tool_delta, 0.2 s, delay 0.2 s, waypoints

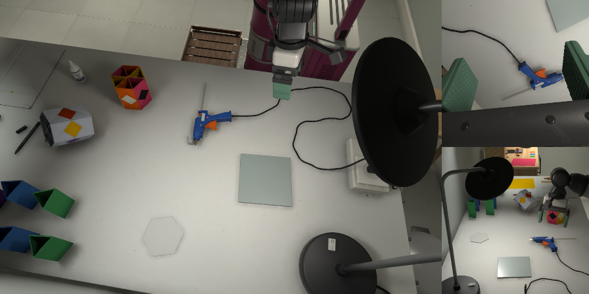R 172 494 444, 15 98 -14, -38 -7 -92, 94. Camera 1485, 2 89 46, 100 -3 0

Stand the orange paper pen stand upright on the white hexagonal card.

R448502495496507510460
